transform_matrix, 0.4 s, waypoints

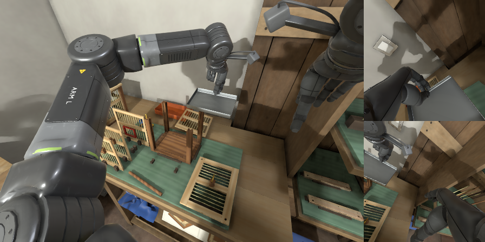R 436 18 1226, 0 0 -100, 100 0 0, 96, tips 15 -12 123, 21 106 124, 4 106 125, -13 107 122, -28 104 102. L 593 280 1130, -2 9 -100, -97 -23 0, 0, tips 15 -40 124, 24 -52 125, 7 -52 125, -10 -41 57, -19 -35 60. Base. Head 37 37. Camera 76 54 1414, 62 48 -62, 61 -79 -2
right matrix: -0.002 1.000 0.000 0.436 1.000 0.002 0.000 0.018 0.000 0.000 -1.000 1.226; gripper: 0.096; thumb: 0.015 -0.012 0.123; index: 0.021 0.106 0.124; middle: 0.004 0.106 0.125; ring: -0.013 0.107 0.122; little: -0.028 0.104 0.102
left matrix: 0.231 -0.973 -0.015 0.593 -0.969 -0.231 0.086 0.280 -0.087 -0.005 -0.996 1.130; gripper: 0.000; thumb: 0.015 -0.040 0.124; index: 0.024 -0.052 0.125; middle: 0.007 -0.052 0.125; ring: -0.010 -0.041 0.057; little: -0.019 -0.035 0.060
base: 0.000 0.000 0.000
head: 0.652 0.647

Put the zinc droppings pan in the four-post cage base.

right matrix: -0.002 1.000 0.000 0.436 1.000 0.002 0.000 0.019 0.000 0.000 -1.000 1.226
left matrix: 0.231 -0.973 -0.021 0.534 -0.969 -0.232 0.086 0.413 -0.088 0.000 -0.996 1.116; thumb: 0.021 -0.081 0.099; index: 0.018 -0.031 0.115; middle: 0.004 -0.032 0.111; little: -0.018 -0.036 0.059
